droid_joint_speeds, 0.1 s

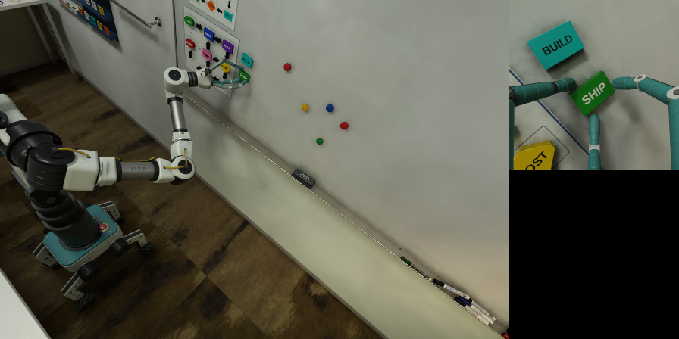R joints 68 27 -55 98 -21 -86 -138, 831 -247 1152, 89 -46 -4, -23 -37 -90, 54, tips 0 -33 199, 29 17 200, -29 17 199. Torso joints 254. Base. Camera 22 -830 1819, 55 26 -79, 63 -76 19

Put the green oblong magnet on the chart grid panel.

[0.01, -0.02, -0.01, -0.06, 0.00, 0.03, 0.01, 0.69, 0.000, 0.000, 0.000, 0.000, 0.000, 0.000, 0.000, 0.000, 0.000, 0.000, 0.000, 0.000, 0.00]
